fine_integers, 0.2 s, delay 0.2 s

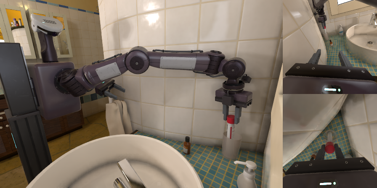R 441 -775 189, 12 -5 -99, -26 -96 2, 30. L 264 -286 260, 24 -91 -34, -94 -14 -32, 60. Camera -176 -854 451, 71 65 -27, 67 -74 -4
44067,-77519,18853,30721,-4117,1984,3015,26373,-28591,26044,14954,-16215,13774,6015

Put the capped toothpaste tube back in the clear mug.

44100,-77520,18451,30721,-4111,2022,2341,26405,-28626,26021,14950,-16224,13755,6015
